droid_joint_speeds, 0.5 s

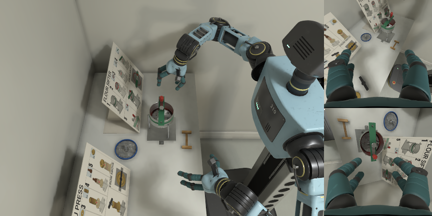R joints 60 69 -44 129 -104 101 -122, 436 -271 329, 32 -4 -95, 94 -11 32, 69, tips 18 -43 131, 19 42 131, -19 43 131, -19 -42 131. L joints 0 46 10 140 87 -80 66, 385 150 331, 33 -72 -61, -92 -39 -3, 112, tips 19 66 131, 19 -66 131, -19 -66 131, -19 66 131. Torso joints 784. Base. Camera 551 532 1203, -6 -61 -79, -99 11 -1

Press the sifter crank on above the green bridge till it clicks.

[0.00, 0.02, 0.01, 0.02, 0.00, -0.01, 0.01, 0.38, 0.000, 0.000, 0.000, 0.000, 0.000, 0.000, 0.000, 0.000, 0.000, 0.000, 0.000, 0.000, 0.00, 0.00, 0.00, 0.00, 0.00, 0.00, 0.00, 0.00, 0.000, 0.000, 0.000, 0.000, 0.000, 0.000, 0.000, 0.000, 0.000, 0.000, 0.000, 0.000, 0.000, 0.000, 0.000, 0.000]
